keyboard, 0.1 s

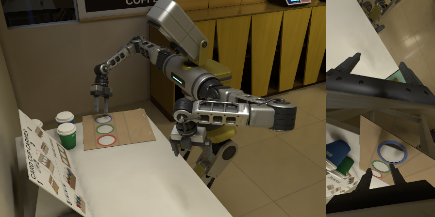R -311 790 1333, 1 81 -59, 59 47 66, 50. L 108 680 844, 21 96 17, 93 -14 -34, 110. Base. Camera 854, 0 50 86, 100 0 0

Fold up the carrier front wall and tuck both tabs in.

R> a2 r1 w2 k3 e4 l3 L> d5 f9 w1 i2 q3
